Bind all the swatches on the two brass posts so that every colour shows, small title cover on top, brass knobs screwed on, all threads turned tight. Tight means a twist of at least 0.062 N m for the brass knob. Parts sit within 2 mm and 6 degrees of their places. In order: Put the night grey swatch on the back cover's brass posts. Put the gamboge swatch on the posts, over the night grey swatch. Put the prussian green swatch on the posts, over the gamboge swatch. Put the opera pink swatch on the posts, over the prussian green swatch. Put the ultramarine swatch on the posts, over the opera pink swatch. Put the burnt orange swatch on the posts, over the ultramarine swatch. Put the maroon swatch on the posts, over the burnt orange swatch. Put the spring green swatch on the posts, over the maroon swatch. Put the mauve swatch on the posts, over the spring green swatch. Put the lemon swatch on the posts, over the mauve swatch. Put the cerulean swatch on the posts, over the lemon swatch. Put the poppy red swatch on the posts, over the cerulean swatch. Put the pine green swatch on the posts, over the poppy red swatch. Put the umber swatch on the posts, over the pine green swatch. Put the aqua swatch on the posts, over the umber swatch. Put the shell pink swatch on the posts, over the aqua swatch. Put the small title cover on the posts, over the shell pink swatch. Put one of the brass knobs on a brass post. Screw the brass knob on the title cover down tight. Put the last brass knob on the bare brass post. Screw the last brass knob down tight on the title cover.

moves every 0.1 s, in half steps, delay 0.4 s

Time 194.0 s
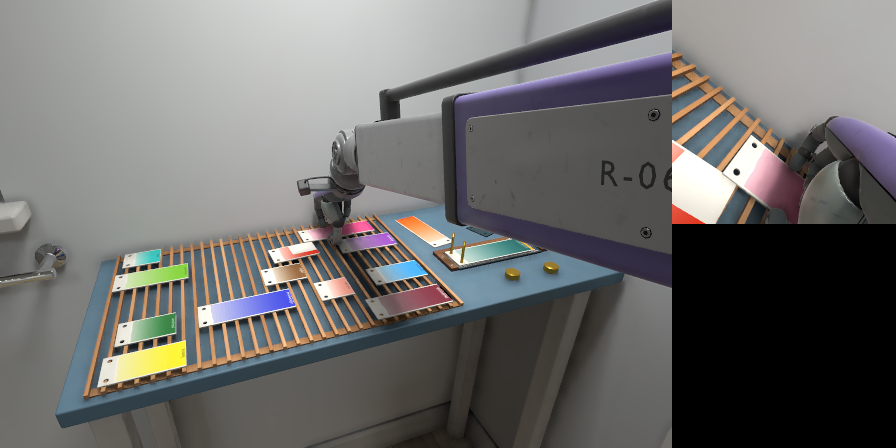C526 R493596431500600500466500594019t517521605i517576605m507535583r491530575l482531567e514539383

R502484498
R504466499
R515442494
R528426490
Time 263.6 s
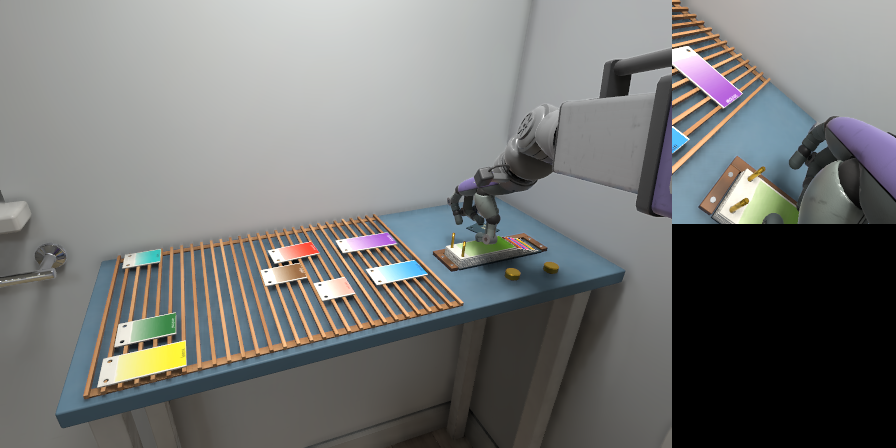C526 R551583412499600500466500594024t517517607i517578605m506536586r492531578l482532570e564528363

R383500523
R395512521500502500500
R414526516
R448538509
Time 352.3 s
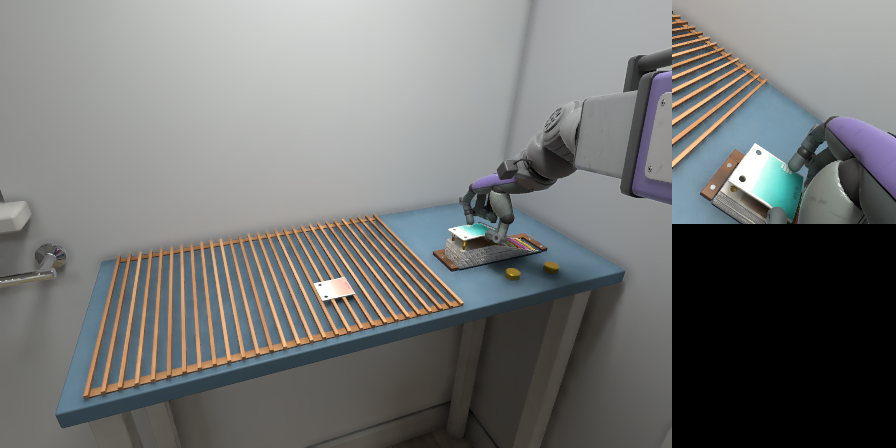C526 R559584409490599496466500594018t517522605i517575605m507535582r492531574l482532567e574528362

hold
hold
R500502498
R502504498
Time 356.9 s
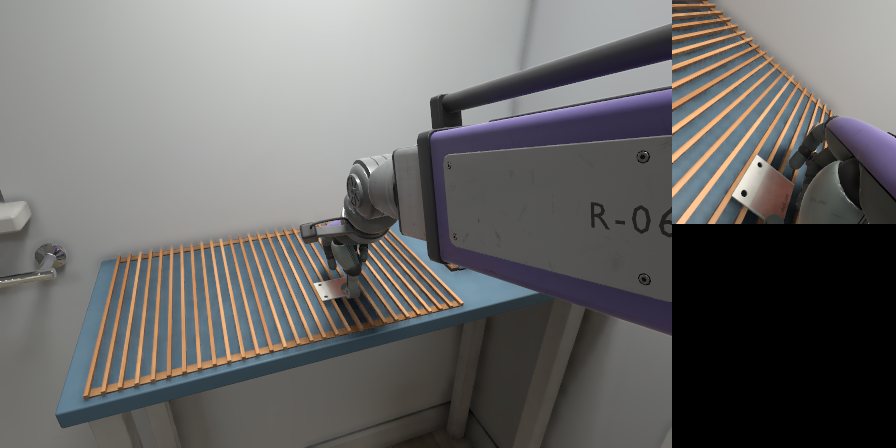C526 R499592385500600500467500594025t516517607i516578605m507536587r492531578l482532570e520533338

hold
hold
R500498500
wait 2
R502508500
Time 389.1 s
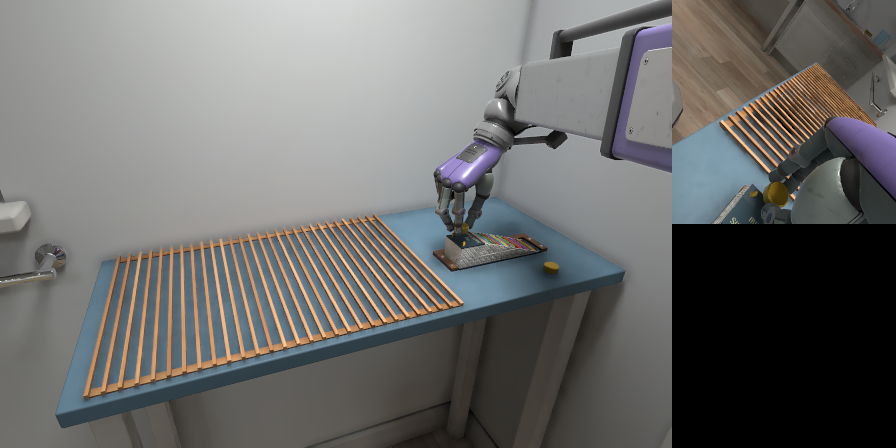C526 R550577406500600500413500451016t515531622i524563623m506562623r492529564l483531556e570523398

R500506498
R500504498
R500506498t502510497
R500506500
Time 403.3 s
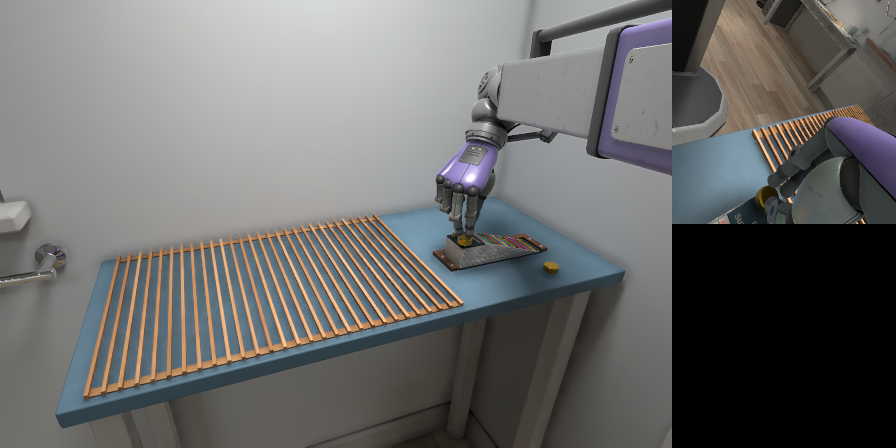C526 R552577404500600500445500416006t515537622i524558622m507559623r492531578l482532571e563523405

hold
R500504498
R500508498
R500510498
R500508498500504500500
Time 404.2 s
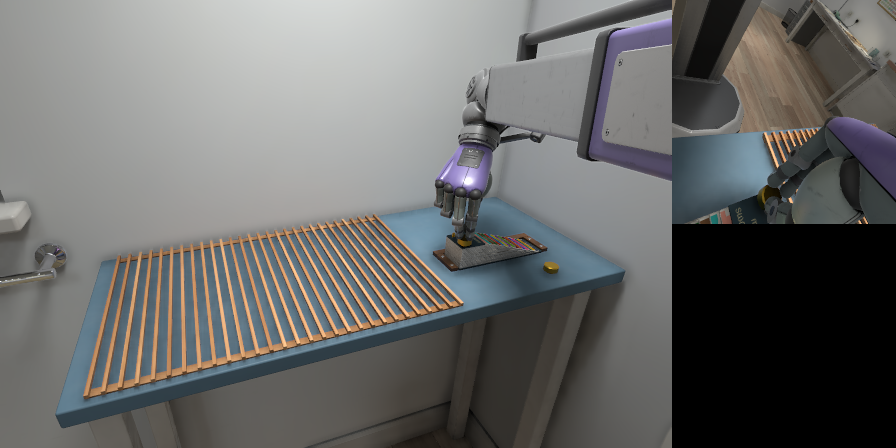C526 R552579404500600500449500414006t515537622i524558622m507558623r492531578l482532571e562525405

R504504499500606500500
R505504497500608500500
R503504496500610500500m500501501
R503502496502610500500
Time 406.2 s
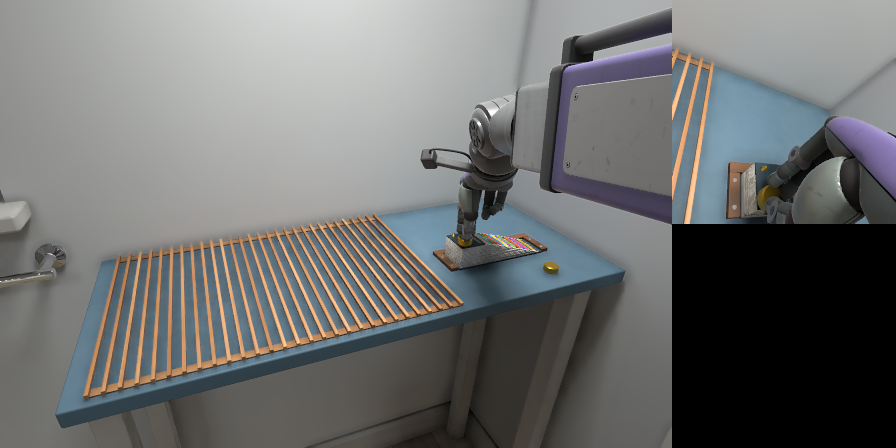C526 R552579403499600500530500595005t515537622i524558622m506557622r492531578l482532571e550523351

R498504502498608500500
R498504502498610500500
R500506502498610500500
R500506502498606500500
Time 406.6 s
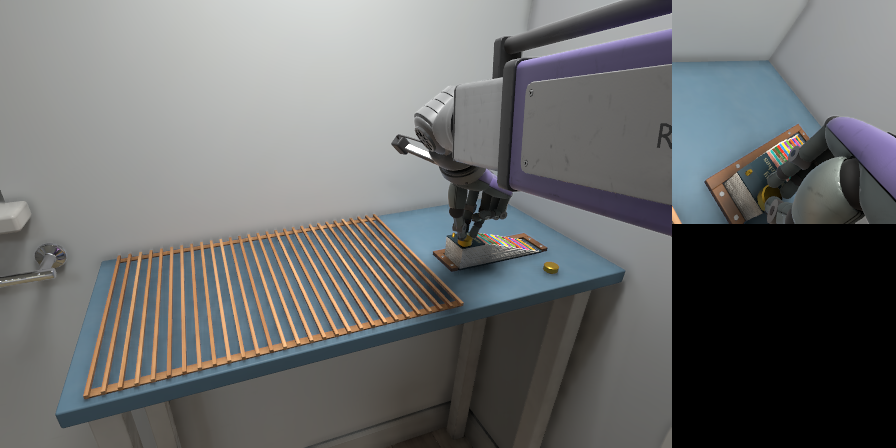C526 R551579403499600501586500551006t515537622i524558622m506558623r492531578l482532571e534524362

R502506502498592500500
R502508500498574500500
R502506500500544502500
R500502500500520502500m500503501
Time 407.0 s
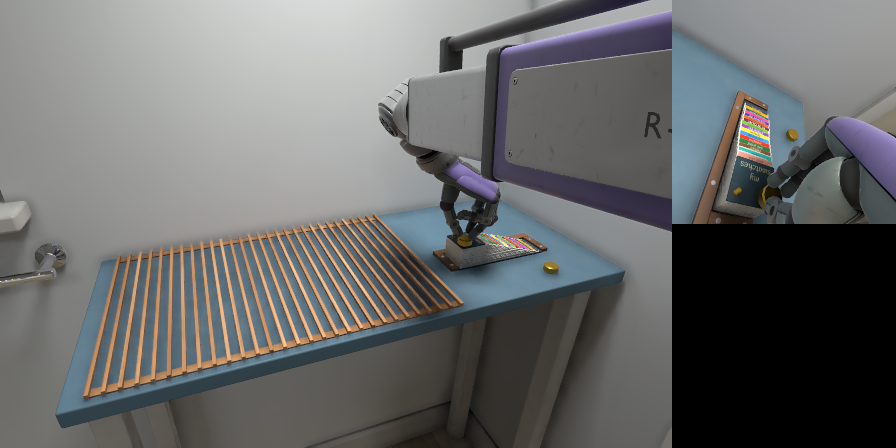C526 R551579404500600501598500482006t515537622i524558622m506559623r492531578l482532571e528524381

R500496500
R500490500
R500488498m501501501
Rm500498499
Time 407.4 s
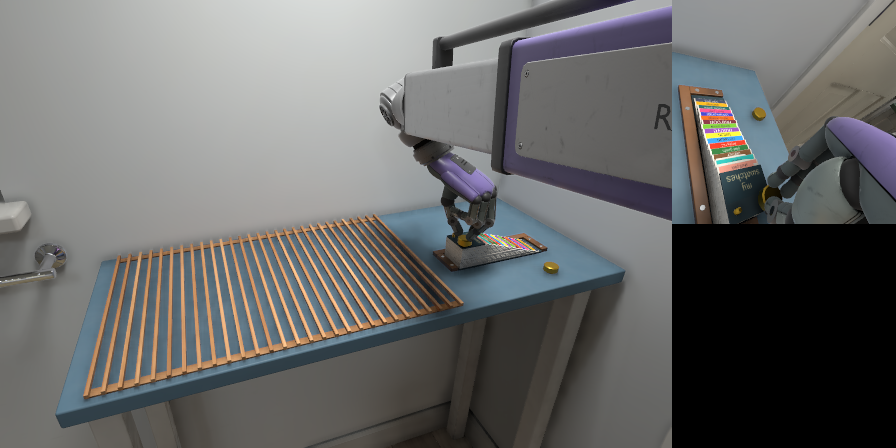C526 R551579404500600500586500449006t515537622i524558622m506559623r492531578l482532571e530524390

Rm500497499
hold
hold
R502498498500472500500
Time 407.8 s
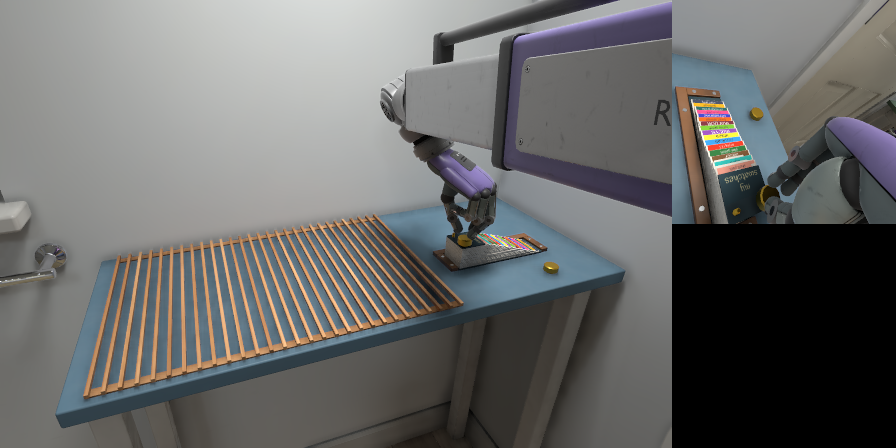C526 R551577404500600500586500449007t515537622i524558622m507561624r492531578l482532571e530523390

R503496496500440500500
R501496494500408500500
R501496494502388500500
R501496496502378500500
R503496496502374500500
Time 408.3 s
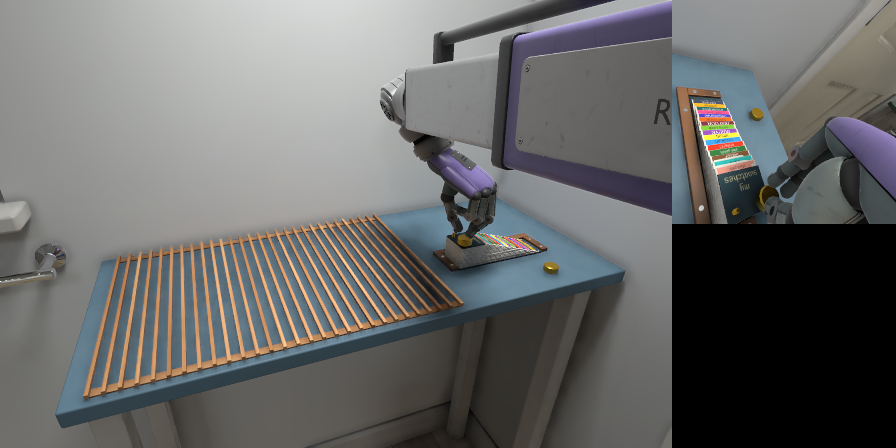C526 R551577404500600500591500458006t515537622i524558622m506558623r492531578l482532571e529523386

R504496499502374500500
R504496499502376500500
R504498499502384500500
R504498499504392501500
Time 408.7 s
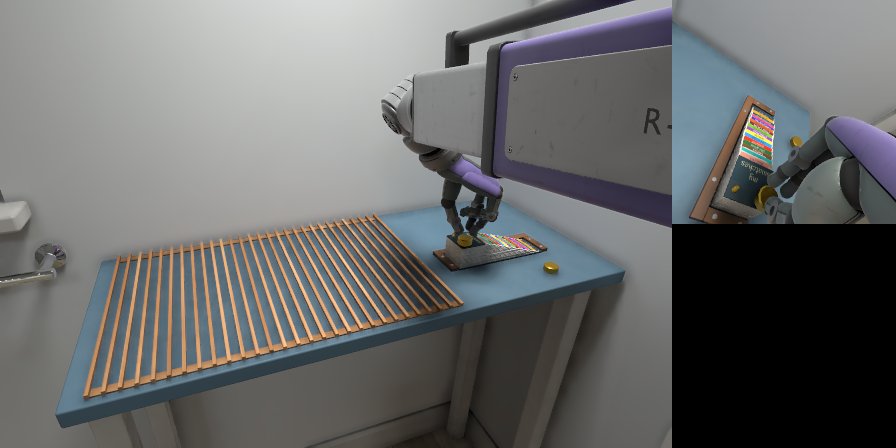C526 R551577403500600499595501530006t515537622i524558622m506558623r492531578l482532571e532522365

R504498501504404501500
R504496501504412503500
R502496500502416502500
R502496500502414502500
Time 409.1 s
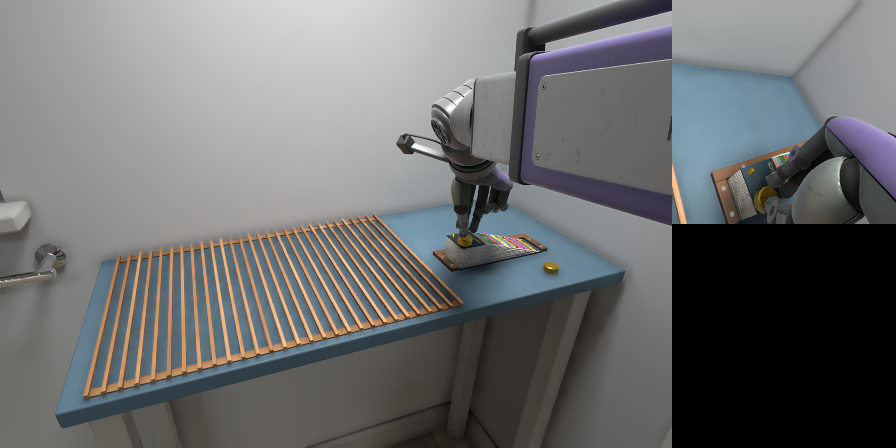C526 R551577403500600498552501586006t515537622i524558622m506558623r492531578l482532571e543521354

R502498500500404500500
R504498501500394502500
R504498501500386502500
R504498501501380504500
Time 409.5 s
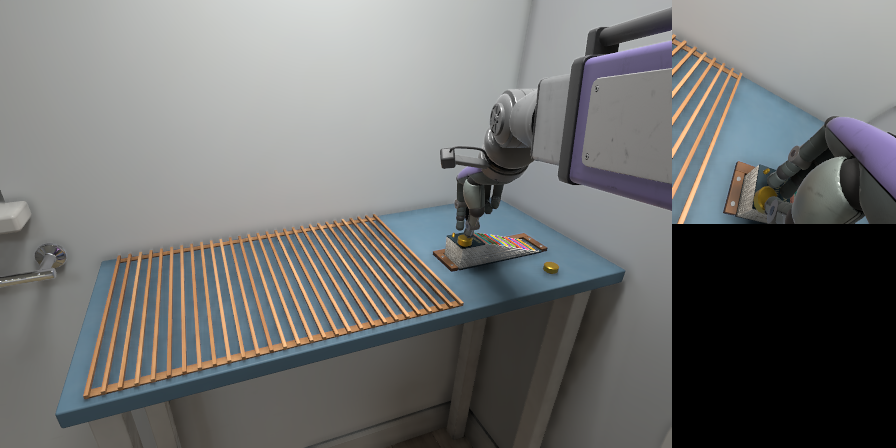C526 R552577403501600499486501599006t515537622i524558622m506558623r492531578l482532571e560521353

R504498501499374504500
R502498502500374502500
R502498502498374502500
R500498502498374502500
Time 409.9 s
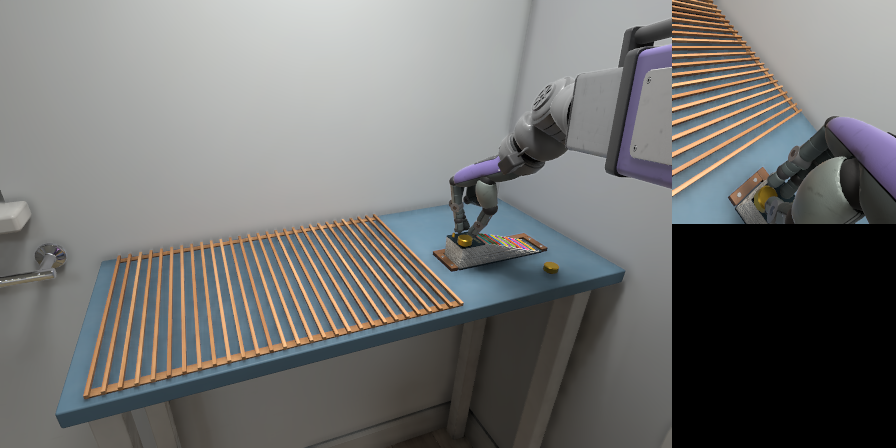C526 R552577403502600500425501566006t515537622i524558622m506558623r492531578l482532571e573522366

R500498502498374502500
R500498502498378500500
R500498500498394500500
R500498500498416500500
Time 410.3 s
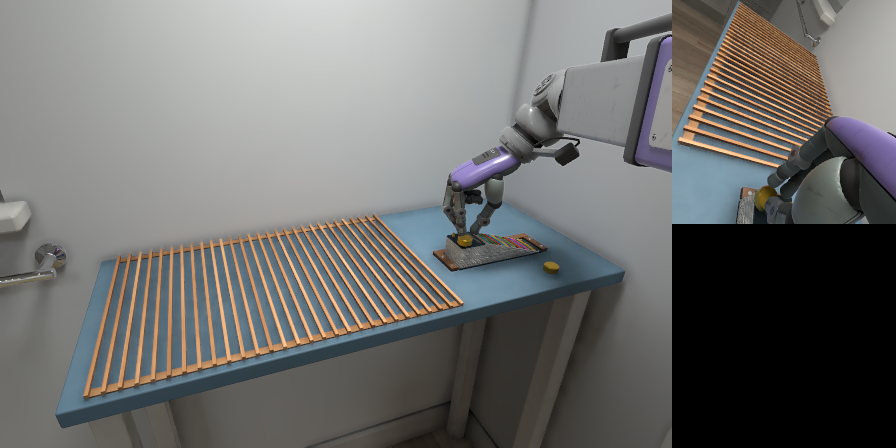C526 R552577403501600501401501488006t515537622i524558622m506558623r492531578l482532571e575523388

R500498500498450500500
R500498500498478500500
hold
hold
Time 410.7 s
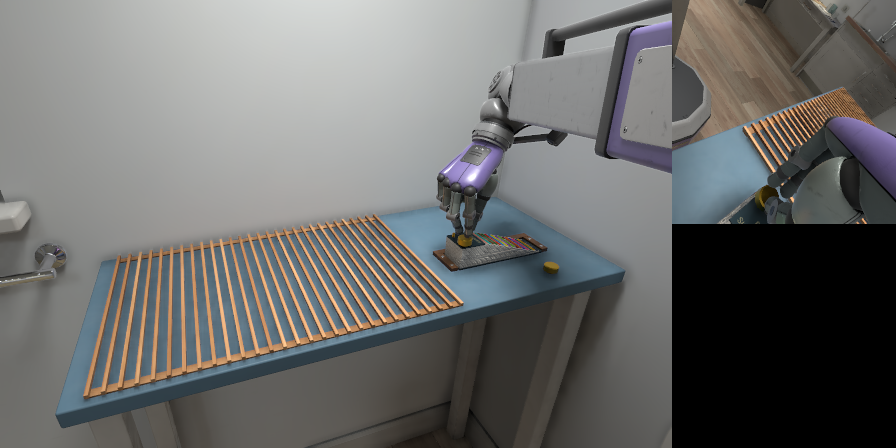C526 R552577404500600501436501423006t515537622i524558622m506558623r492531578l482532571e564523403

hold
R500504498
R500510498
R500512498
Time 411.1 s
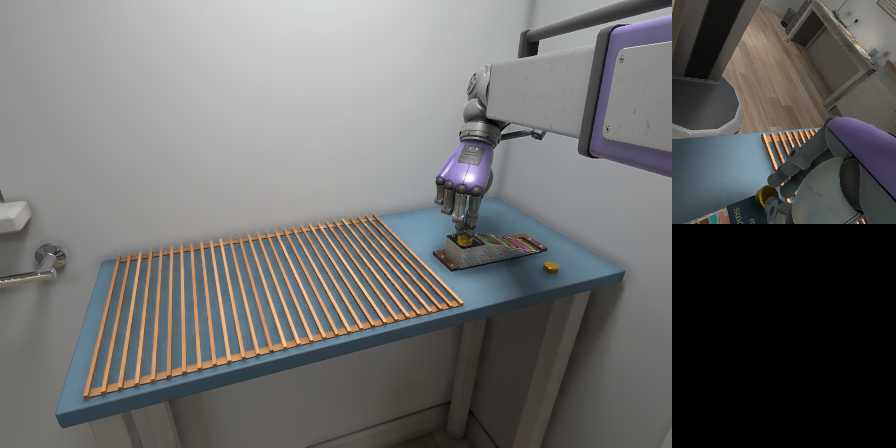C526 R552577404500600500449500414006t515537622i524558622m506558623r492531578l482532571e562523405

R500508498500504500500
R500506498500524500500
R502504500500550500500
R502504498500576500500
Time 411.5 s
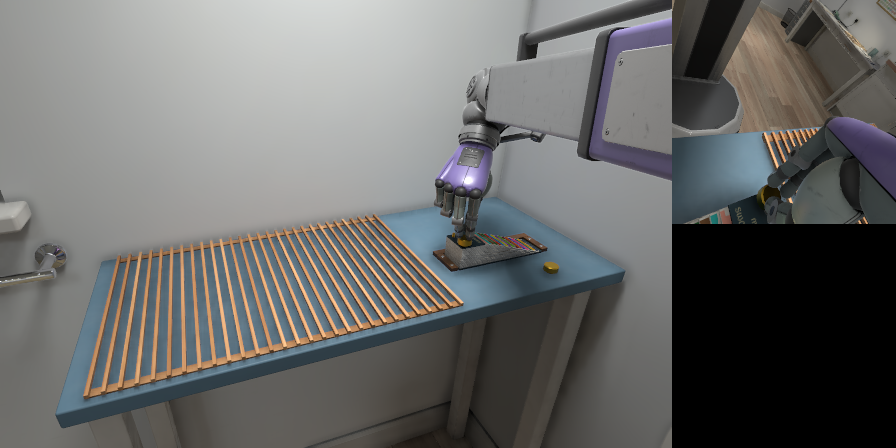C526 R552579404500600500449500414006t515537622i524558622m506558623r492531578l482532571e562524405

R504504499500596500500m500502501
R504504499500606500500
R504502499500610500500m500503502
R503502496500610500500
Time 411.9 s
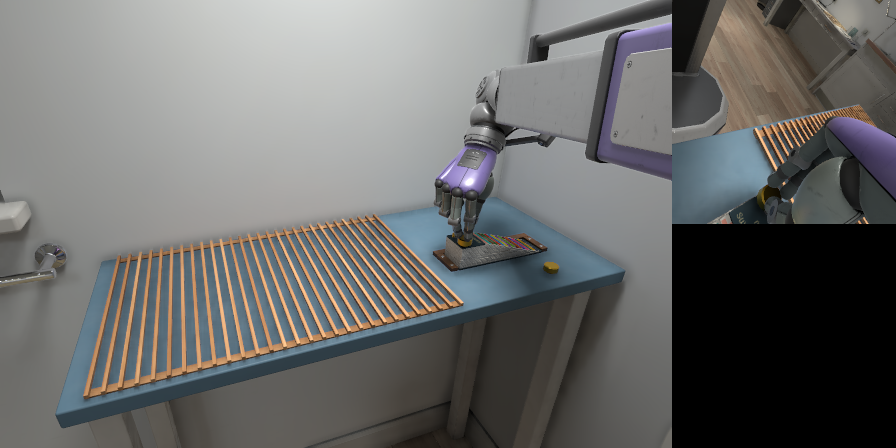C526 R552579404500600500427500431005t515537622i524558622m506557622r492531578l482532571e568525401

R503502496502610500500m500503502
R503504496502608498500
R500502498500610498500
R500502498500608500500m500503502
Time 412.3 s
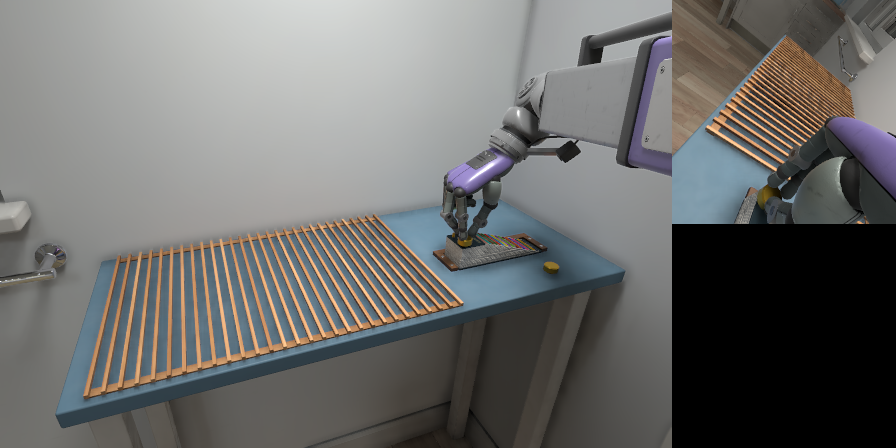C526 R552579404500600499400500496005t515537622i524558622m506557622r492531578l482532571e576524384

R500502498500608500500m500504502
R498502498502602500500
R498504500502596500500
R498504500502586500500
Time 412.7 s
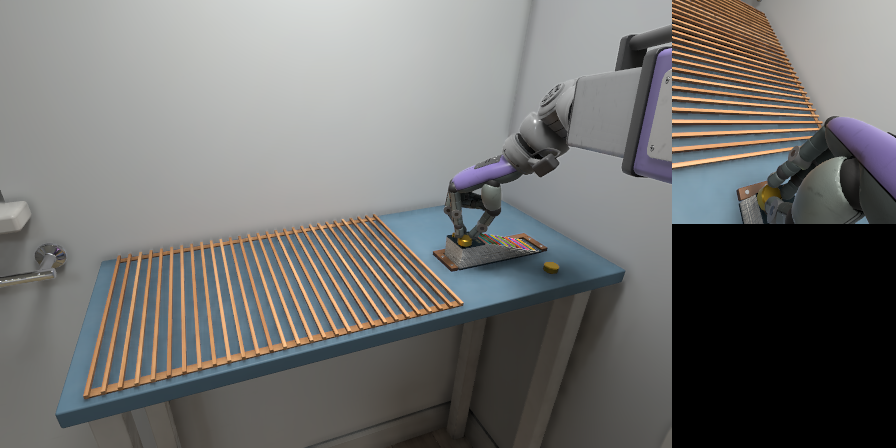C526 R552579403500600499417501556005t515537622i524558622m506557622r492531578l482532571e574524369

R500504500500578500500
R500504500500572498500m501505502
R502504500500572498500
R500502500500574500500
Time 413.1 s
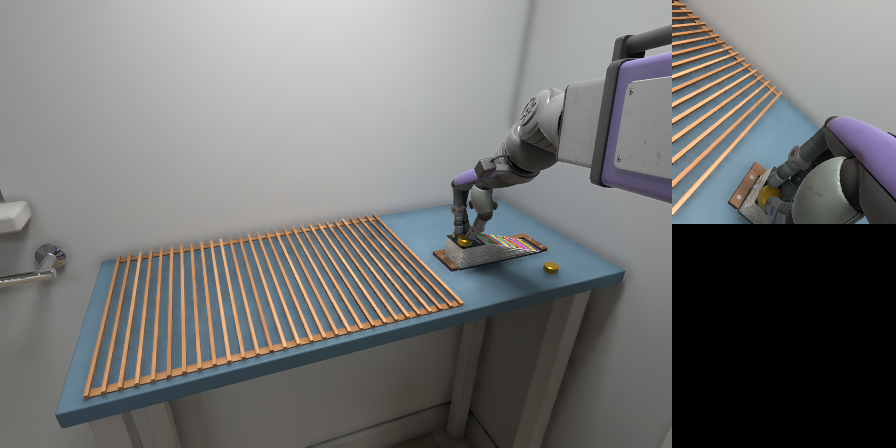C526 R552579403500600500475500597005t515537622i524558622m506557623r492531578l482532571e561523353

R500502500500578500500m500506502
R500504500500588500500
R500504500500598500500
R500504500500604500500
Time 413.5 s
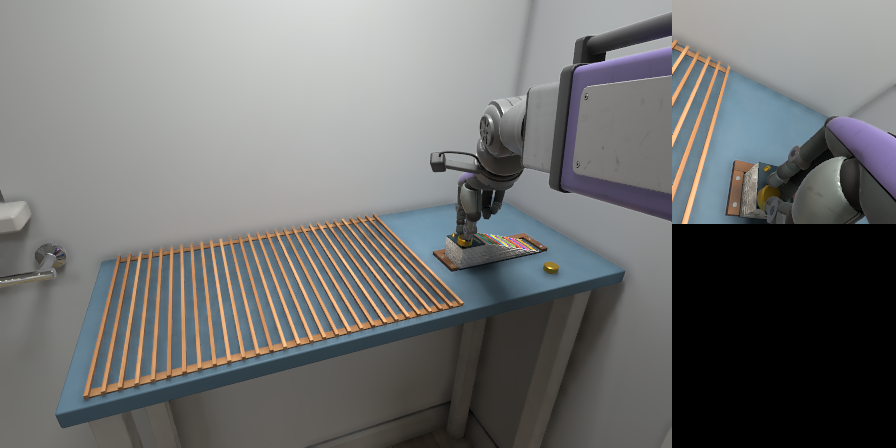C526 R552579403500600500524500597005t515537622i524558622m507557623r492531578l482532571e550523351

R500504500498608498500
R500504500498608498500
R500504502498608500500
R500504502500610500500
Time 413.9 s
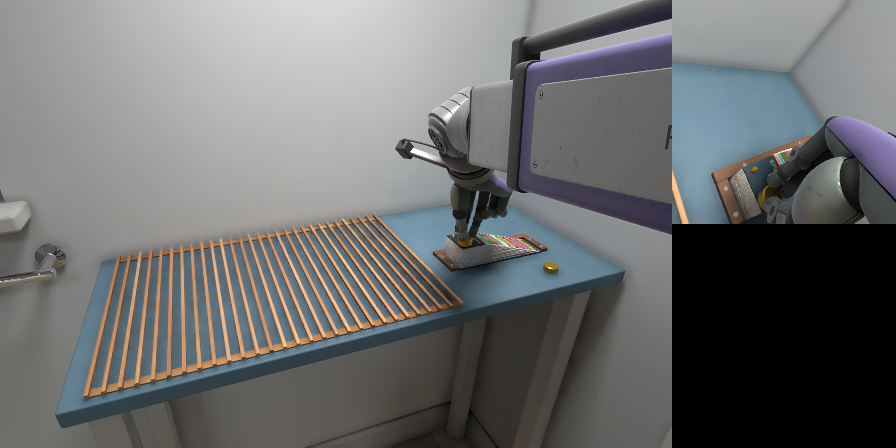C526 R551579403499600500576500565006t515537622i524558622m506558623r492531578l482532571e537524358

R500506502498608500500
R500506500498594500500
R502506500498574502500m500503502
R502504500500544502500
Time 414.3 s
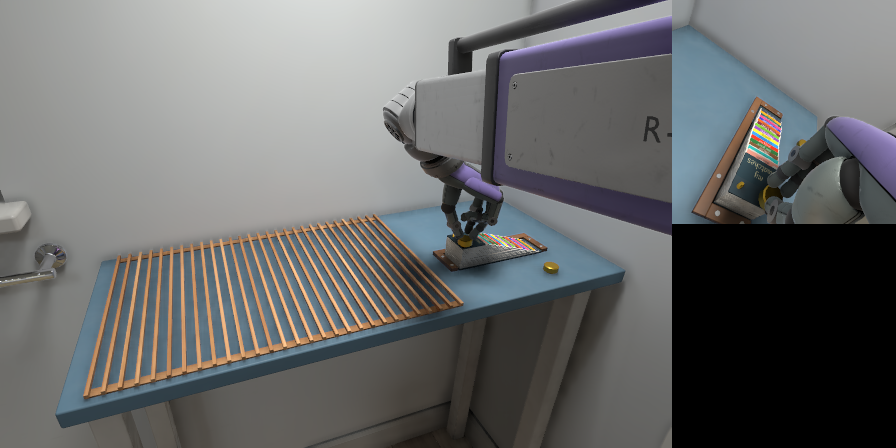C526 R551579404500600501600500508006t515537622i524558622m506559623r492531578l482532571e530524371

R502502500
R500496500
R500490500
R500488498
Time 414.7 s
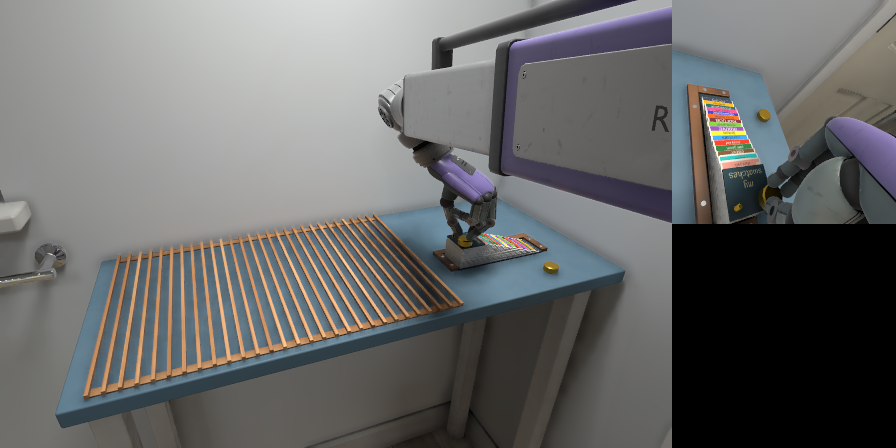C526 R551579404500600500588500453006t515537622i524558622m506558623r492531578l482532571e529525388

Rm500498499
Rm500497498
hold
Rm500498499
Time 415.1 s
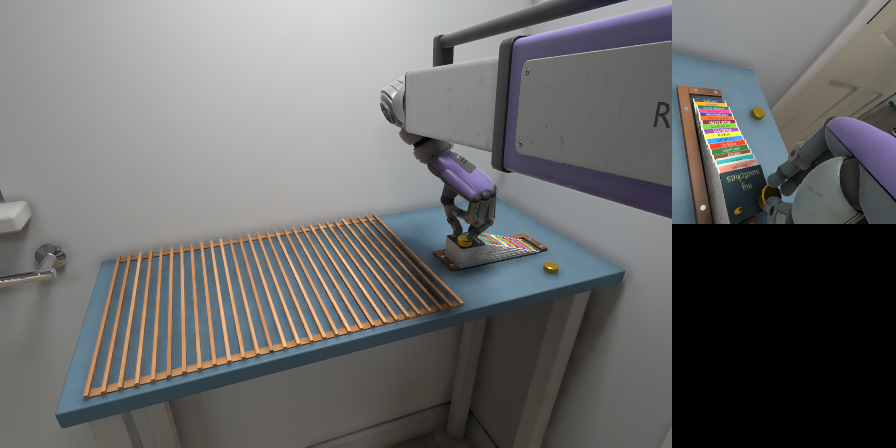C526 R551578404500600500586500449007t515537622i524558622m506561625r492531578l482532571e530524390

R500498498500486500500
R500498498500458500500
R501498496500426500500
R503496494500400500500
R503496494500384500500
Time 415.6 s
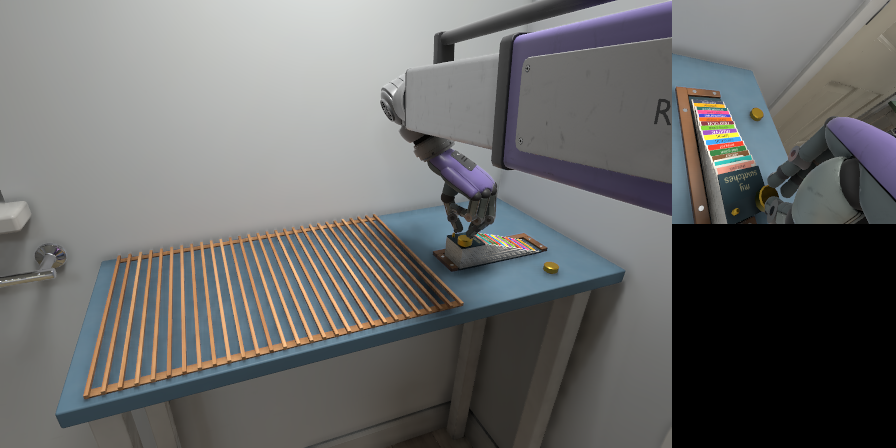C526 R551577404500600500586500449006t515537622i524558622m506559623r492531578l482532571e530523390

R503496496502376500500
R502496498502374500500
R504496499502374500500
R504496499502378500500
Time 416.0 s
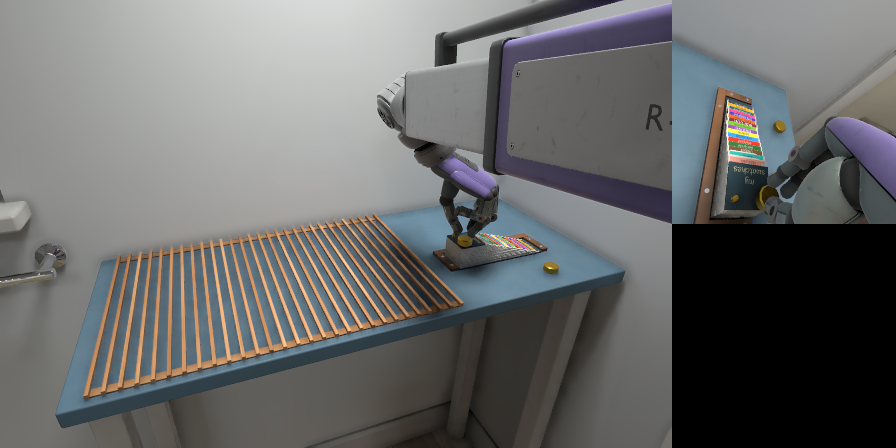C526 R551577403500600499600500499006t515537622i524558622m506558623r492531578l482532571e529522373

R504498499504388501500
R504498499504400501500
R504498501502408502500
R502496500502414502500
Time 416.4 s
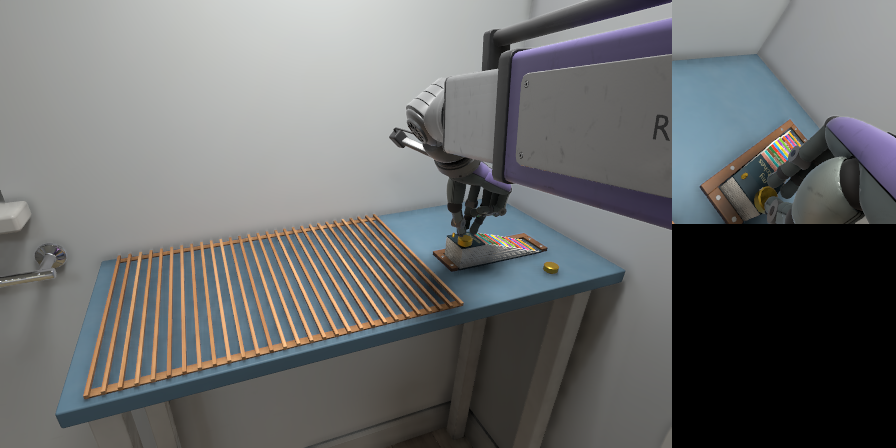C526 R551577403500600498575501566006t515537622i524558622m506558623r492531578l482532571e537522359

R502496500502414502500
R502496500502410502500
R502498500502400502500
R502498500500390502500
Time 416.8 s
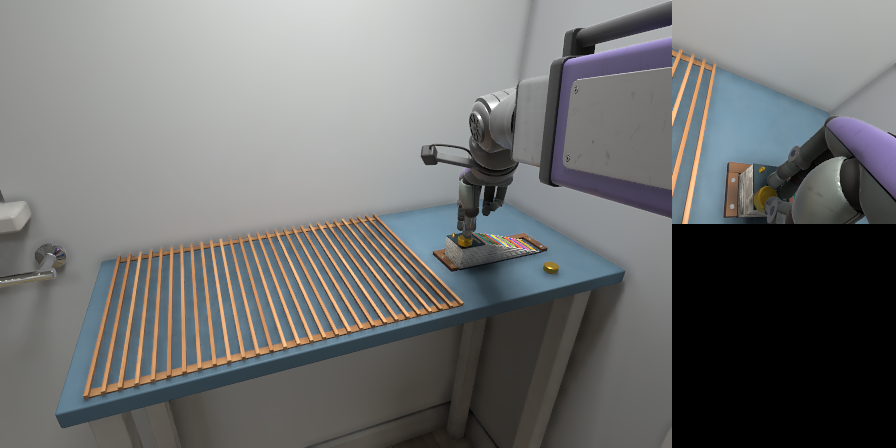C526 R552577403501600499507501600006t515537622i524558622m506558623r492531578l482532571e555522351

R504498501500380502500
R504498501499376504500
R504498503499374504500
R502498502498374502500
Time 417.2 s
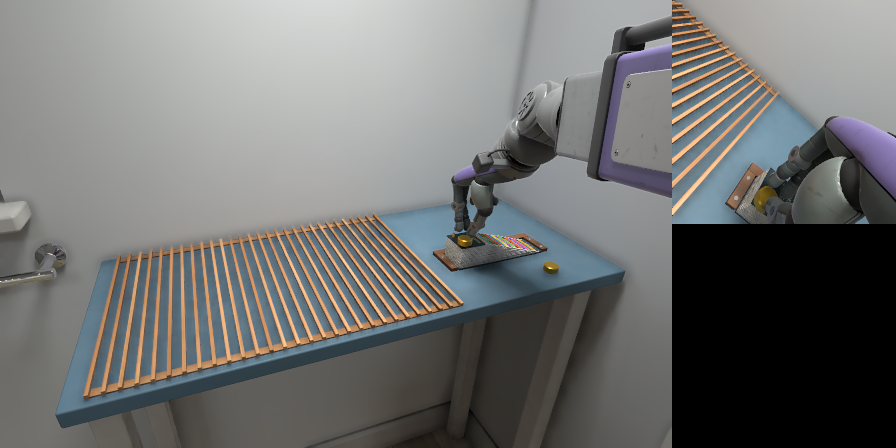C526 R552577403501600500448501585006t515537622i524558622m506558623r492531578l482532571e568522359

R502498502498374502500
R500498502498374502500
R498498502498374502500
R498498502498384500500
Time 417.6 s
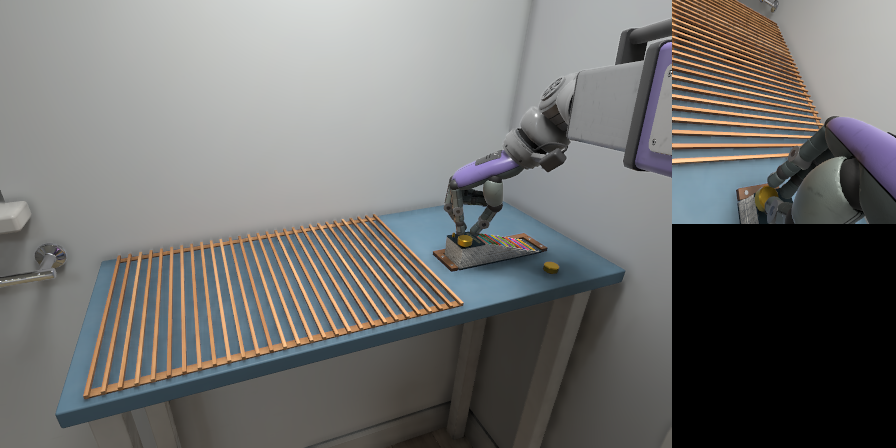C526 R552577403501600501405501530006t515537622i524558622m506558623r492531578l482532571e575522374

R500498500496402499500
R500498500496432499500
R500498498498464500500
R500498498
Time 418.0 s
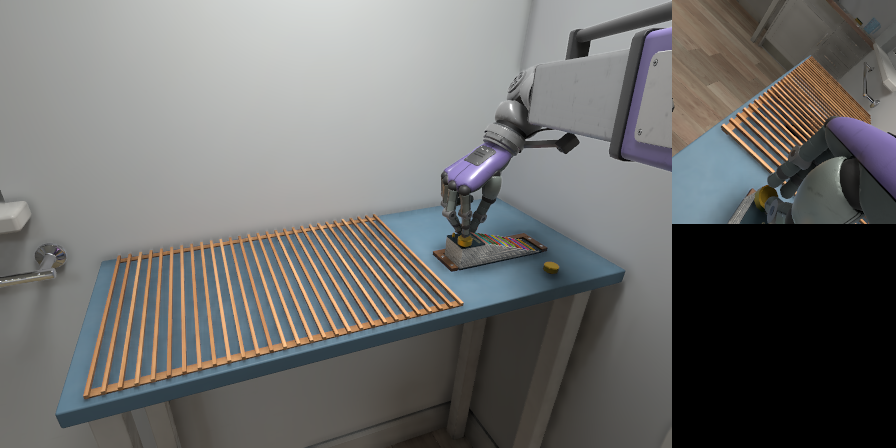C526 R552578404500600501420501441006t515537622i524558622m506558623r492531578l482532571e568523400

hold
hold
R500504498
R500510498
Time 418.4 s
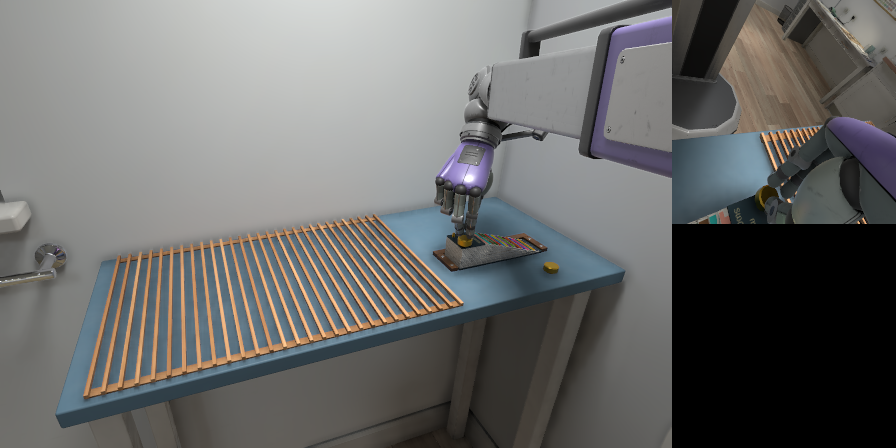C526 R552578404500600500449500414006t515537622i524558622m506558623r492531578l482532571e562523405

R500512498
R500508498500504500500
R502504498500524500500
R502504500500546500500m500501501
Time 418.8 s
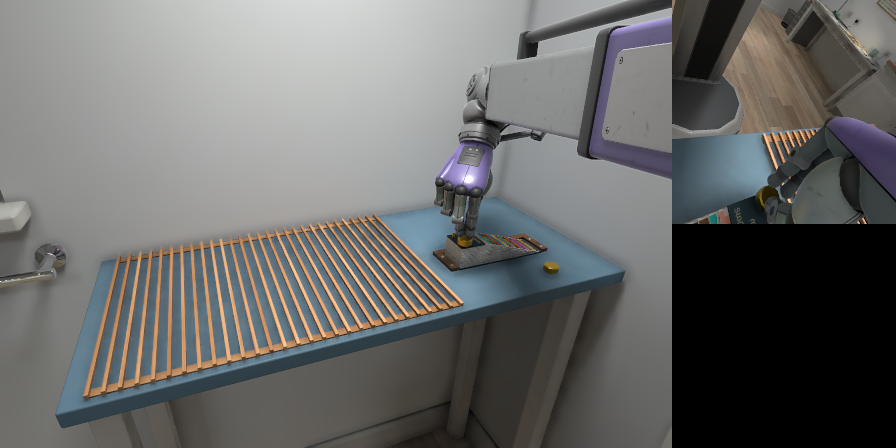C526 R552579404500600500449500414006t515537622i524558622m506558623r492531578l482532571e562524405

R502504500500572500500
R502504498500592500500m500502501
R504502499500602500500
R505502497500604500500m500503502
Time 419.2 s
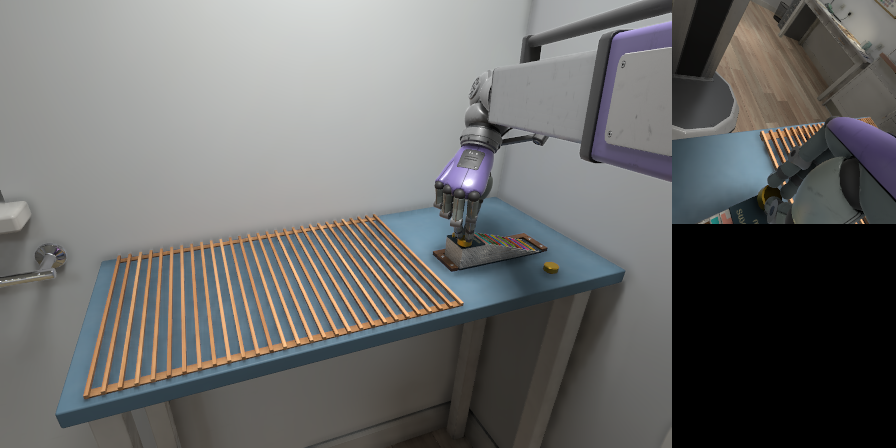C526 R552579404500600500438500422005t515537622i524558622m506557622r492531578l482532571e565525403

R504502499500602500500
R503502496500604500500m500503502
R502504498500604498500
R501504496502602498500m500503502
